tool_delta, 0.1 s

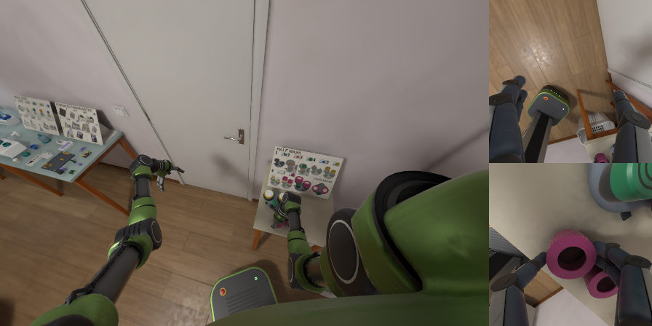R 212 999 336, 10 99 10, 70 -14 70, 64, tips 0 -41 146, 12 41 147, -12 40 147. L -419 802 507, -1 100 4, 63 -3 78, 126, tips 0 75 145, 12 -74 147, -12 -74 147. Base. Camera 1833, 0 79 62, 100 0 0

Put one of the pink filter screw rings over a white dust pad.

R500500500500500500481t500537488i500471493m500471493 L500500500 B500500500
